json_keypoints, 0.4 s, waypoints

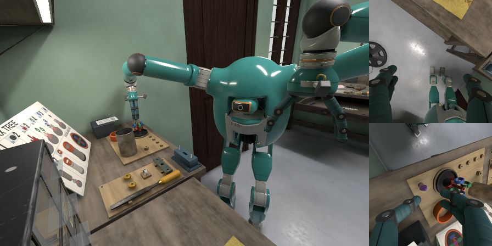R 202 -611 85, 36 25 -90, 64 63 43, 37, tips 0 -27 145, 12 27 147, -12 26 147. L 481 159 217, 0 0 -100, 0 -100 0, 126, tips 0 75 145, 12 -74 147, -12 -74 147. Base. Camera 939 65 415, -83 -40 -38, -41 91 -8
{"right": {"points": [159.0, -641.0, 193.1, 183.5, -628.7, 72.9, 220.0, -592.9, 97.3], "thumb": [0.0, -27.3, 145.4], "index": [11.5, 26.7, 146.6], "middle": [-11.5, 26.2, 146.5]}, "left": {"points": [480.9, 159.6, 336.6, 481.1, 86.4, 216.7, 481.0, 232.5, 216.5], "thumb": [0.0, 75.1, 145.4], "index": [11.5, -74.0, 146.6], "middle": [-11.5, -74.0, 146.6]}, "base": [0.0, 0.0, 0.000]}

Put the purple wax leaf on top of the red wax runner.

{"right": {"points": [156.6, -642.0, 180.1, 181.5, -629.5, 60.0, 218.1, -593.5, 84.8], "thumb": [0.0, -27.4, 145.4], "index": [11.5, 27.2, 146.2], "middle": [-11.5, 25.7, 146.5]}, "left": {"points": [481.4, 159.8, 336.0, 481.5, 86.7, 216.1, 481.3, 232.8, 216.0]}}
